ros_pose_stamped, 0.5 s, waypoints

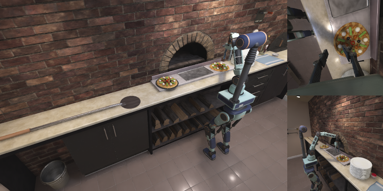R 452 -250 182, -1 -1 -100, 100 2 -1, 60. Base. Camera -863 1353 1030, 75 -28 -60, -38 -92 -5
pose: {position: {x: 0.4516, y: -0.2503, z: 0.1825}, orientation: {x: -0.702, y: -0.713, z: 0.005, w: 0.001}}
gripper: {position: 0.0597}
base: {forward: 0.0000, left: 0.0000, turn_left: 0.000}

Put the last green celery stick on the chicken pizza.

finished: true
